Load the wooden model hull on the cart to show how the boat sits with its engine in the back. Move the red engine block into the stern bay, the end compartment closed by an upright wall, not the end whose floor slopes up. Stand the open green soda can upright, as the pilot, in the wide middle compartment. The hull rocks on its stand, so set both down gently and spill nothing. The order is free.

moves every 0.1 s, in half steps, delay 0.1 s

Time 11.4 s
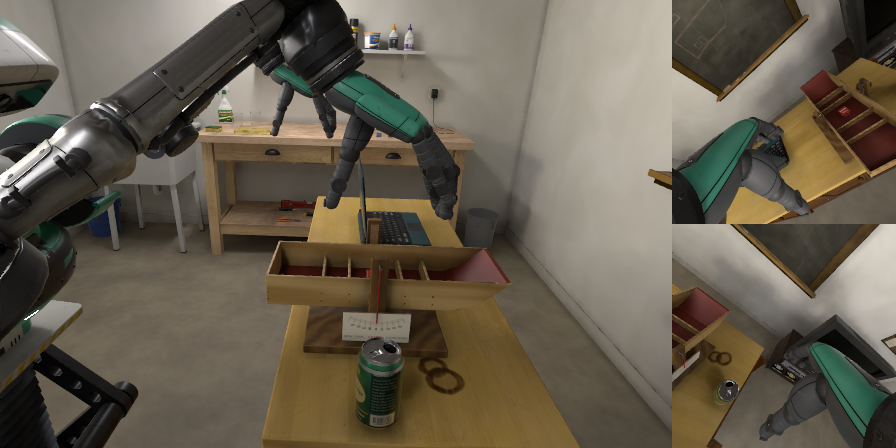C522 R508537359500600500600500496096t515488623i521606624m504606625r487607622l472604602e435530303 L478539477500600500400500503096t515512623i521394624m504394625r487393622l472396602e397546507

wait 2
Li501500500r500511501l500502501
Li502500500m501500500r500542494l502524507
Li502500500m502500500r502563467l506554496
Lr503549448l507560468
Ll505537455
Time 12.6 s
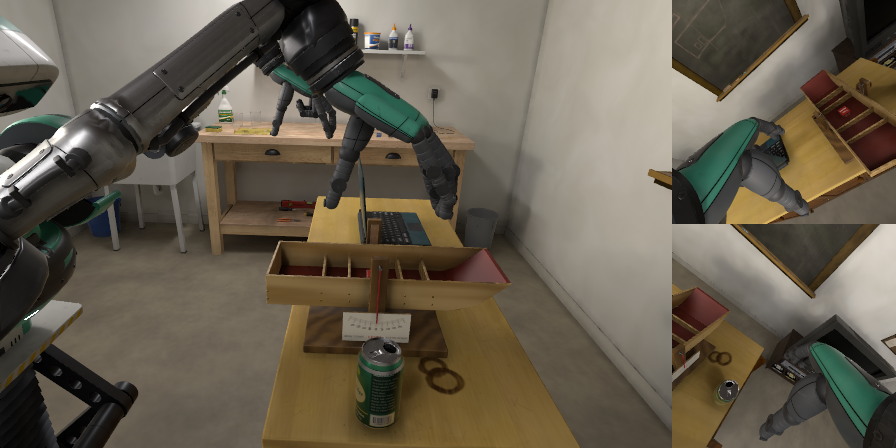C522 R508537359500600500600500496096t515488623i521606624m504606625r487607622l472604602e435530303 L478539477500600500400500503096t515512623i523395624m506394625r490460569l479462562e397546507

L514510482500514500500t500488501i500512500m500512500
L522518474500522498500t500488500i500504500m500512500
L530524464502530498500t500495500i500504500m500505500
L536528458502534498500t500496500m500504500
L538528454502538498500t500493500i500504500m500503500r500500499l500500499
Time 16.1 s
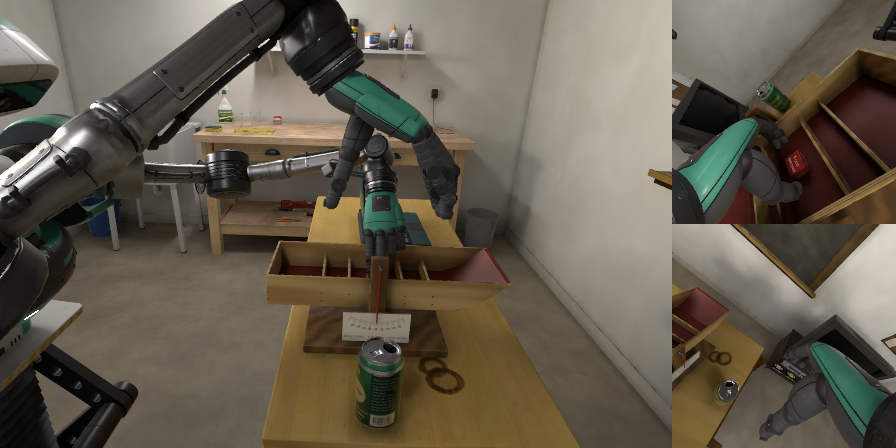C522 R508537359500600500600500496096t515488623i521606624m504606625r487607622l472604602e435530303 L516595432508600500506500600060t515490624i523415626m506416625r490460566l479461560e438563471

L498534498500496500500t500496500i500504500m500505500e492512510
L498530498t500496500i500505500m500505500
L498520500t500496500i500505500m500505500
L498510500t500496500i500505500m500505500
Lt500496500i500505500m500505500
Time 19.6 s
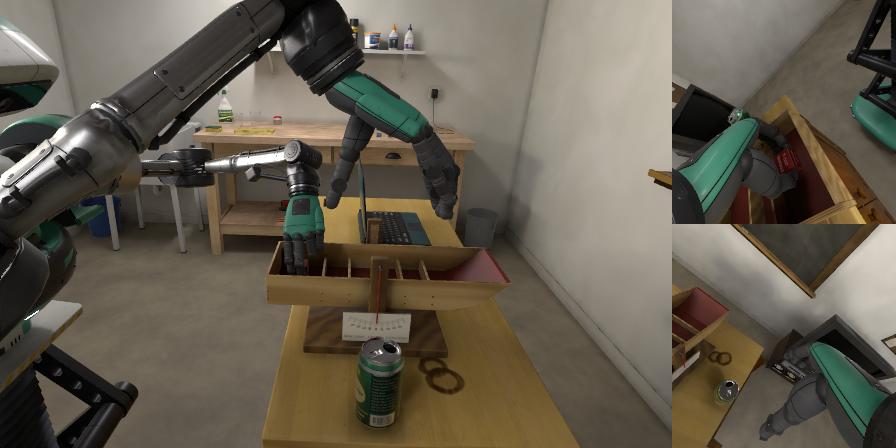C522 R508537359500600500600500496096t515488623i521606624m504606625r487607622l472604602e435530303 L479597434509600500504500600027t516476624i524434625m506434625r490457556l478458551e410567500

hold
L500504500
L500512500
L500518500
L500520500
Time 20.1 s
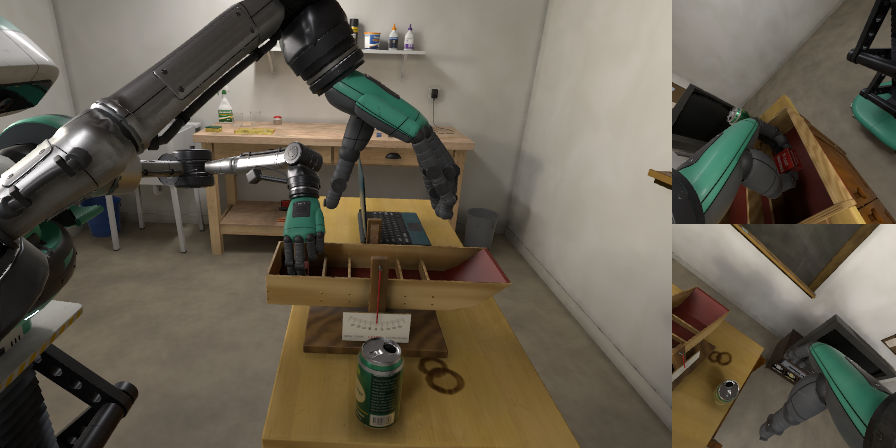C522 R508537359500600500600500496096t515488623i521606624m504606625r487607622l472604602e435530303 L480599434509600500504500600027t516476624i524434625m506434625r490457556l478458551e410567500

L502520500500500496500
L504518500500500490500
L506514500498500488500
L506512500498500488500
L506512500500500488500
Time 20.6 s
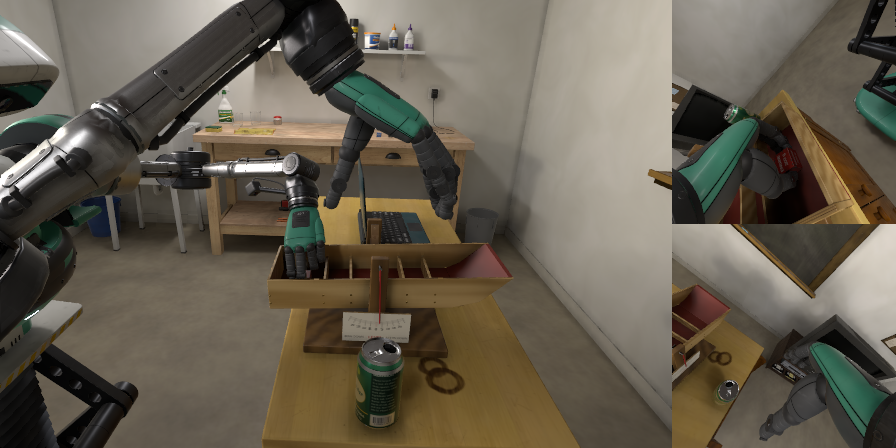C522 R508537359500600500600500496096t515488623i521606624m504606625r487607622l472604602e435530303 L481604434515599499504500600027t516476624i524434625m506434625r490457556l478458551e408568500

L504512500500500488500
L504512500500500490500
L506510500498500490500
L506510498498500492500
L504508498500500492500e494494504
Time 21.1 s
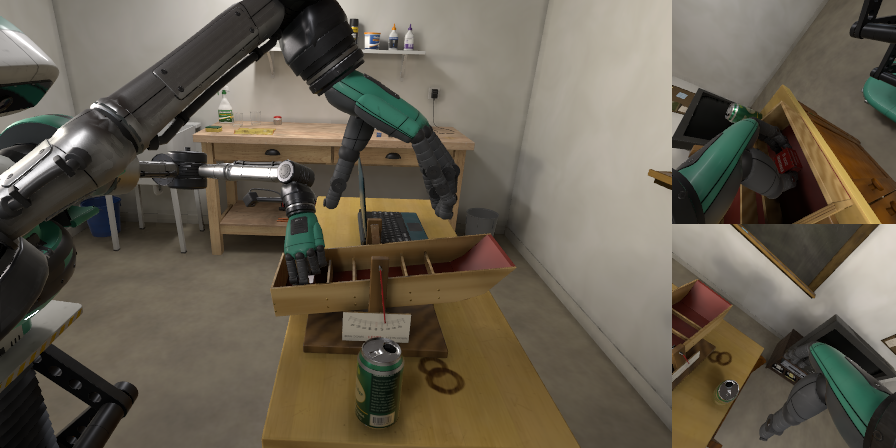C522 R508537359500600500600500496096t515488623i521606624m504606625r487607622l472604602e435530303 L483607434524597499504500600027t516476624i524434625m506434625r490457556l478458551e406569502

hold
hold
hold
hold
L500500500t500491498i499504499m500504499
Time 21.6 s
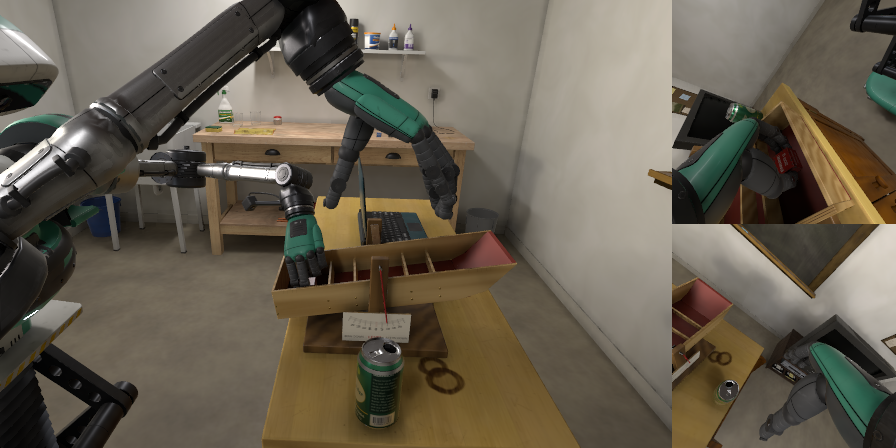C522 R508537359500600500600500496096t515488623i521606624m504606625r487607622l472604602e435530303 L483608433527596499504500600027t516476624i524434625m506434625r490457556l478458551e405568502

Lt500501500i500501500m500501500
Li500499500m500499500
Lt500501500i500498500m500498500
Lt500501500i500498500m500498500
Lt500502500i500497500m500497500
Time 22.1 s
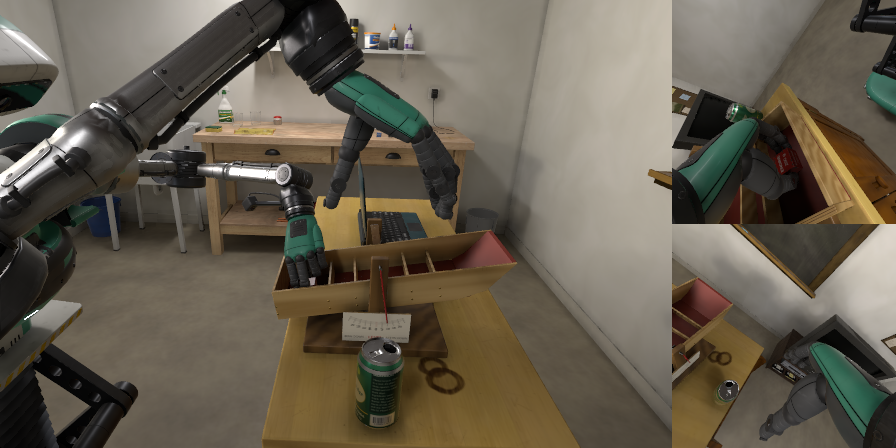C522 R508537359500600500600500496096t515488623i521606624m504606625r487607622l472604602e435530303 L483608433527596499504500600031t516478624i524432625m507432626r490457556l478458551e405568502

Lt500508500i500491500m500491500r500500503l500501503
Lt499511500i500487500m500487500r500501504
Lt499508500r500502507l501502506
Ll500501503
Lr499500503
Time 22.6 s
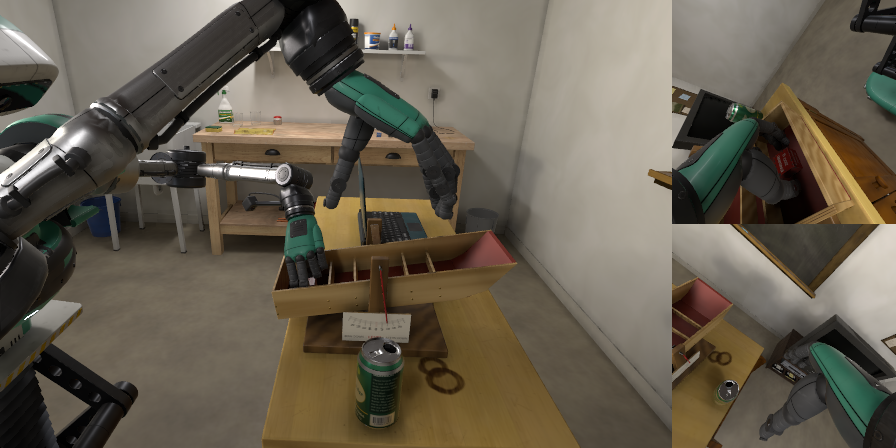C522 R508537359500600500600500496096t515488623i521606624m504606625r487607622l472604602e435530303 L483608433526596499504500600055t515488625i524419626m507419626r490459562l479460556e405568502

Lr500500502l500500502
L498492500500500502500t500499500r500500502
L498480500500500504500
L498460500500500508500r500500502l501500501
L498438500500500510500l501500501
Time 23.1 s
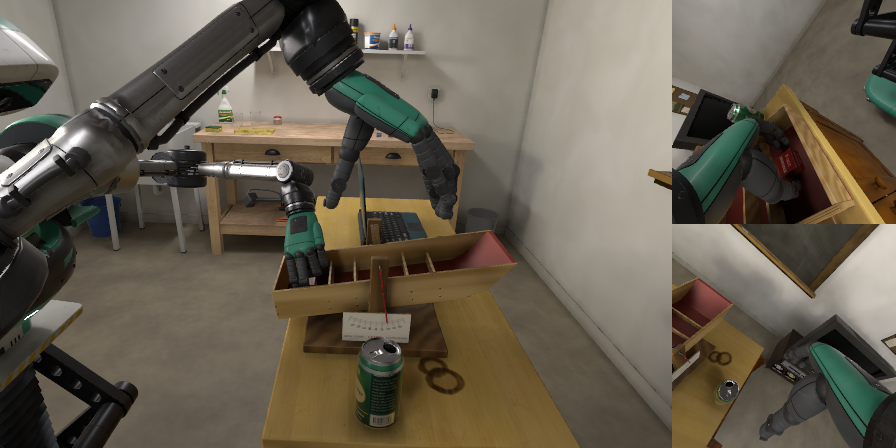C522 R508537359500600500600500496096t515488623i521606624m504606625r487607622l472604602e435530303 L483606433525597499504500600055t515488625i524418625m507418626r490459565l478460558e405568502

L498418502500500514500
L496408504502500516500l500501501
L496406516502498516500
L498408532500494516500
L498418556500488514500
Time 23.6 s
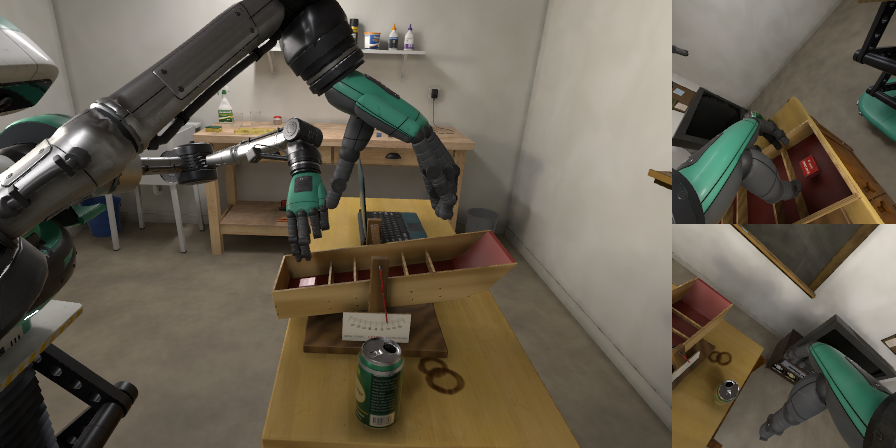C522 R508537359500600500600500496096t515488623i521606624m504606625r487607622l472604602e435530303 L482584436513599499503500600055t515488625i524418625m507418626r490459566l479461559e412564499

L500432580500484510500e490468512
L502442596500480508500e474468520
L502448602500478506500e474474518
L502450604500478506500
L502450604500478506500
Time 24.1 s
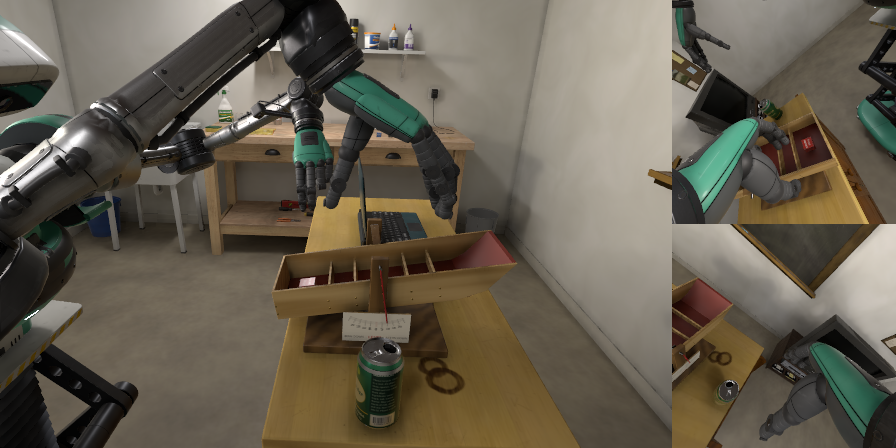C522 R508537359500600500600500496096t515488623i521606624m504606625r487607622l472604602e435530303 L482568457505600500486501599055t515488625i524418625m507418626r490459566l479461560e409557502

L502454596500480506500
L502460584502482504500
L502468566502486504500
L502476546502490502500
L500488526502494502500
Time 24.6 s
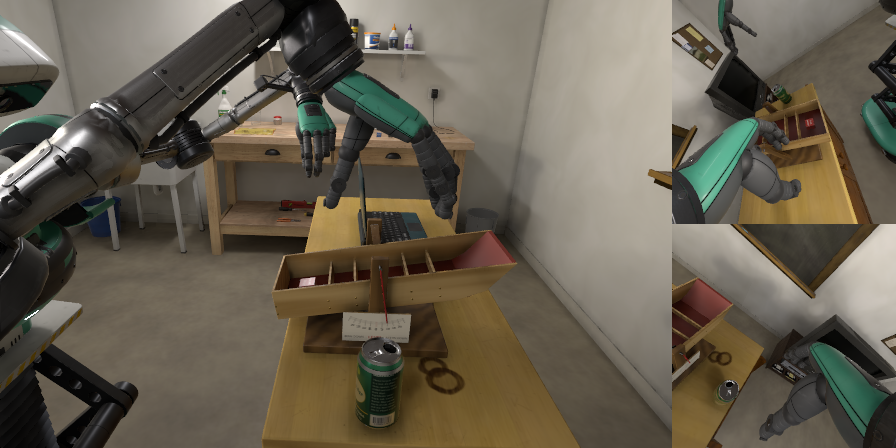C522 R508537359500600500600500496096t515488623i521606624m504606625r487607622l472604602e435530303 L482558479500600499471501596055t515488625i524418625m507418626r490459566l479461560e407553503

L500496510
hold
hold
hold
R500510502
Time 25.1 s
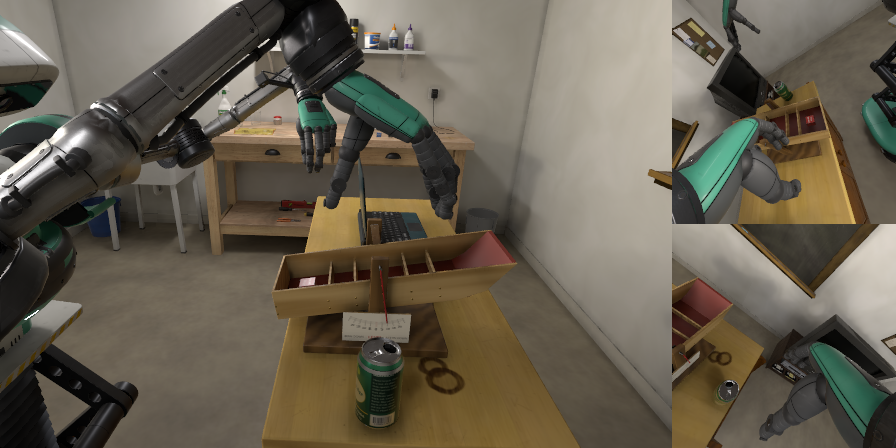C522 R508537359500600500600500496096t515488623i521606624m504606625r487607622l472604602e435530303 L482557481500600500469500595055t515488625i524418625m507418626r490459566l479461560e408553503

R502524506500498500500
R504546510500494500500
R506564516500492500500
R506584520500492500500
R506596524500490500500
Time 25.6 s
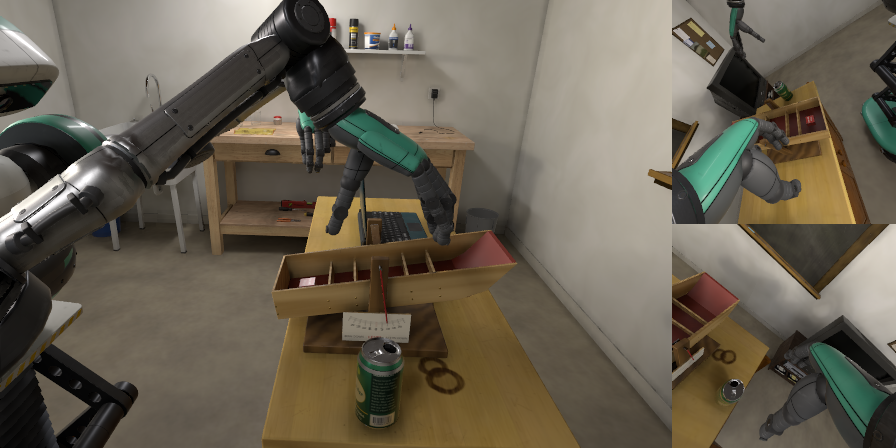C522 R509547362500600500600500501096t515488623i521606624m504606625r487607622l472604602e436535302 L482557481500600500469500595055t515488625i524418625m507418626r490459566l479461560e408553503

R508602524500490500500
R508604524502488500500
R508602524502488500500
R506600524500490500500
R504588520500492500500
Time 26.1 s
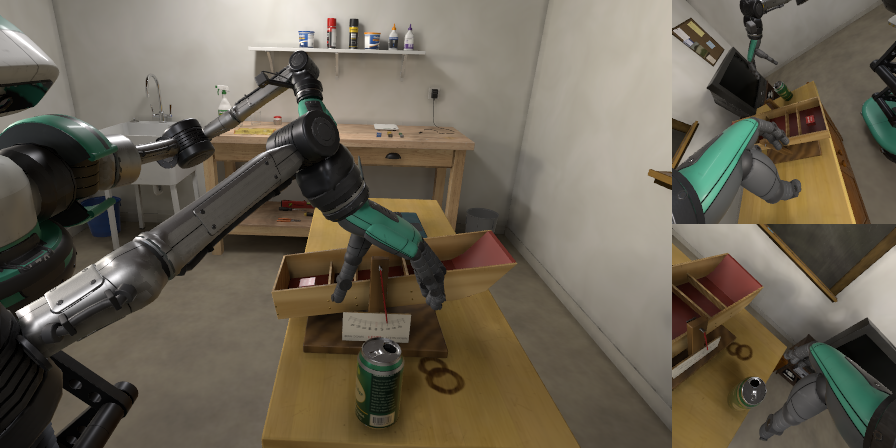C522 R511573368500600500599500510096t515488623i521606624m504606625r487607622l472604602e437547299 L482557481500600500470500595055t515488625i524418625m507418626r490459566l479461560e408553503

R504574516502492500500
R502552508502494500500
R502534504500496500500
R500516500
R500506500500498500500
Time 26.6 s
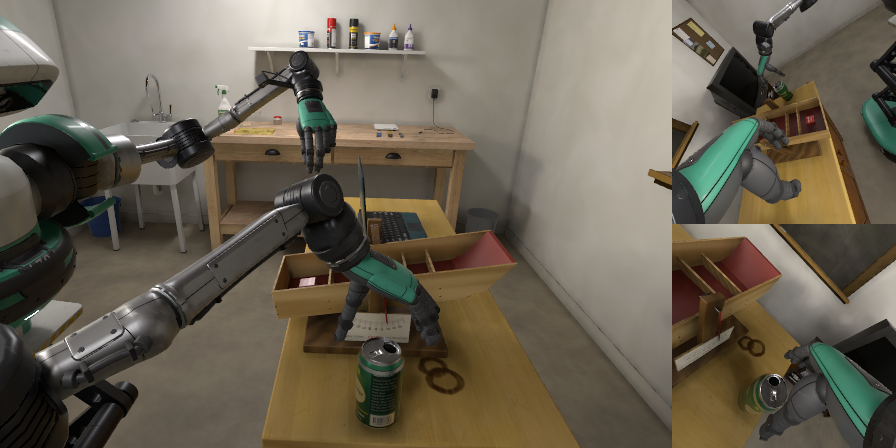C522 R512588371500600500599500515096t515488623i521606624m504606625r487607622l472604602e437554299 L482557481500600500469500595055t515488625i524418625m507418626r490459566l479461560e408553503

hold
hold
R498508498t500502501i500498501m500497500r500497500l500498501
R496518498t500505501i500495501m500495500r500495500l500497502
R494534498t500504501m500495500r500495500
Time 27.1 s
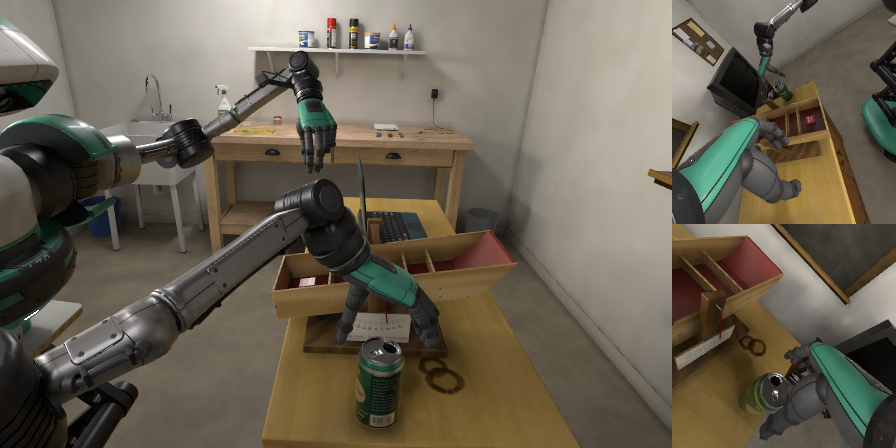C522 R512590371500600500599500516096t515489623i521604625m504605625r488605622l472603603e437555299 L482557481500600500469500595055t515488625i524418625m507418626r490459566l479461560e408553503

R496546498t500506501i500494500m500495500r500495500
R498552500t500506500i500495500m500495500r500495500l500497502
R498550500i500495500m500495500r500495500l500496502
R498538500t500504500i500495500m500495500r500495500
R498526500t500505500i500495500m500495500r500495500l500498501
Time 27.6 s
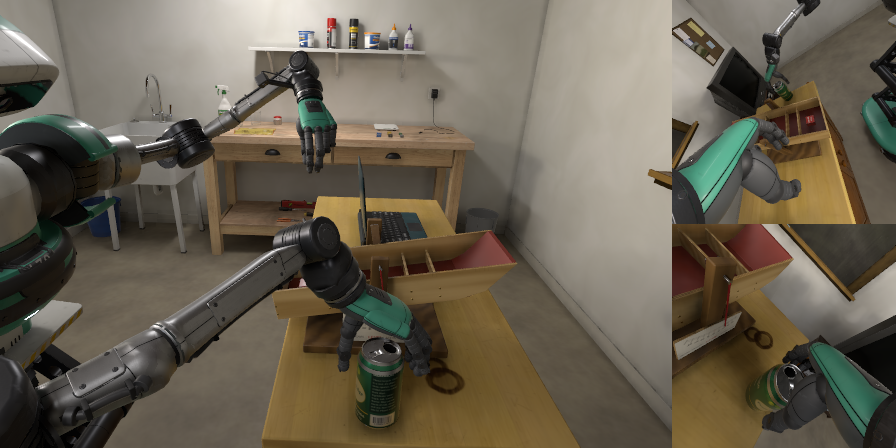C522 R511601371500600500599500516083t515498624i521595625m504596625r488596622l472598606e436559298 L482557481500600500469500595055t515488625i524418625m507418626r490459566l479461560e408553503

R500512500t500505500i500495500m500495500r500495500l500498501
Rt500505500i500495500m500495500r500495500l501498501
Rt500505500i500495500m500495500r500495500l501497501
Rt500505500i500495500m500495500r500495500l500496502
Rt500505500i500499500m500495500r500495500
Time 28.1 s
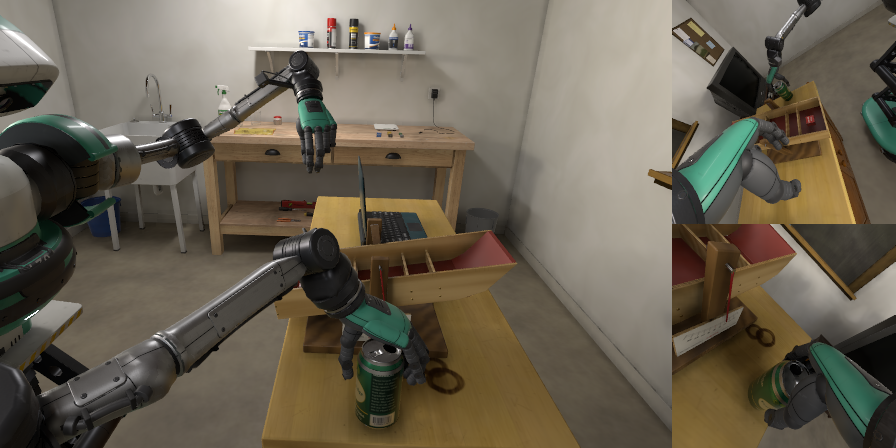C522 R511604371500600500599500516067t515506624i521587625m504588625r488588622l473594607e436561298 L482557481500600500469500595055t515488625i524418625m507418626r490459566l479461560e408553503

Rt500504500m500495500r500495500l500495502
Rt500504500i500501500m500499500r500495500l500492501
Rt499500500i500499500r500496500l500492501
Rt500507500i500495500m500498500l500494500
Rt501515499i500491500m500494499
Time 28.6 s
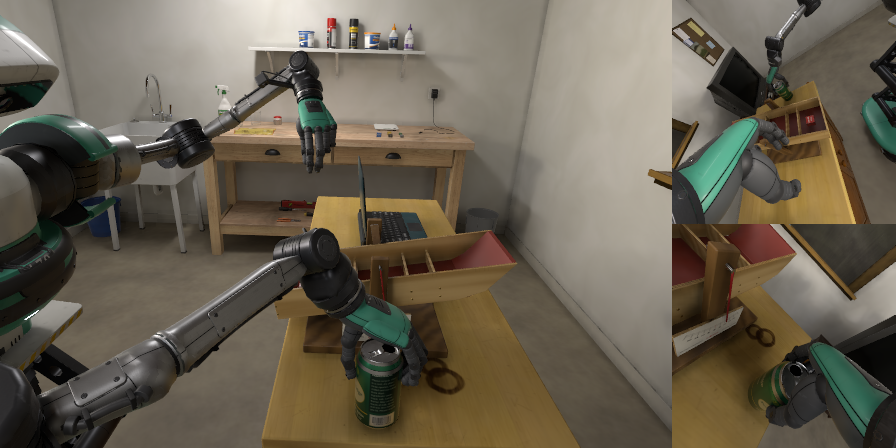C522 R511604371500600500599500516062t515509624i521586625m504586625r488581622l472584609e436561298 L482557481500600500469500595055t515488625i524418625m507418626r490459566l479461560e408553503

Rt501520498i500489500m500493499
Rm500493499
Rt501519497i499488499m500491499r500498500l500498500
R500488500
R500474500
